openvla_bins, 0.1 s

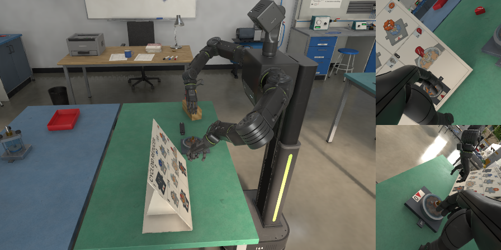R 35 -91 1502, 0 86 51, 12 51 -85, 62, tips 12 2 105, 18 77 106, 3 77 105, -11 77 102, -23 78 91. L 44 162 1220, 0 86 52, 99 5 -9, 42, tips 12 -12 104, 20 -67 105, 5 -67 105, -8 -34 55, -18 -33 50. Base. Camera 854, 0 -86 -51

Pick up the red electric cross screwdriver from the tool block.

127 118 135 126 140 135 196 128 128 128 128 128 128 128 128 128 128 128 128 128 128 128 128 128 128 128 128 128 134 128 128 128 128 128 128 128 128 128 128 128 128 128 128 128 128 128 128
